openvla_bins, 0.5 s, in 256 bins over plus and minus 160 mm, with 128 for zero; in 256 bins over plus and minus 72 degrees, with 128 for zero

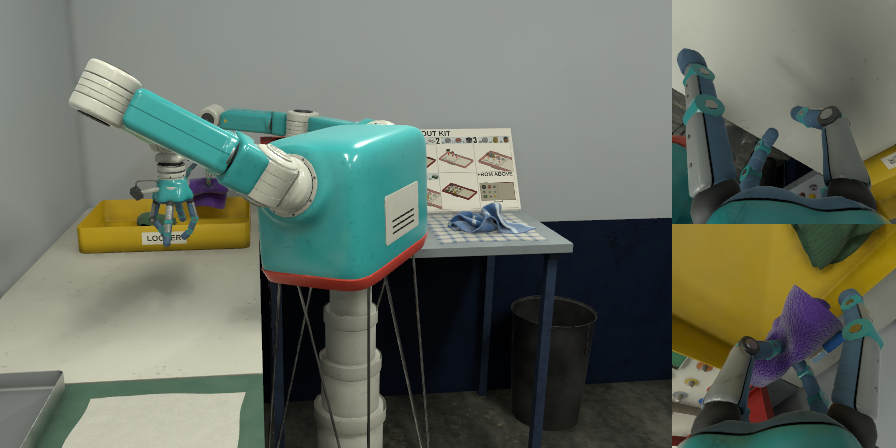R -398 -126 2144, -12 91 39, -11 -40 91, 10, tips 0 -6 120, 75 0 122, 0 18 120, -75 0 122. L -350 22 1493, 0 96 26, -100 1 -4, 24, tips 0 19 123, 92 0 112, 0 -19 123, -95 0 109. Base. Camera 573, 0 -97 -26

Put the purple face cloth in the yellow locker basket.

131 190 122 121 128 127 0 128 128 128 128 128 128 128 128 128 128 128 128 128 128 128 128 128 128 49 128 128 128 128 128 128 128 128 128 128 128 128 128 128 128
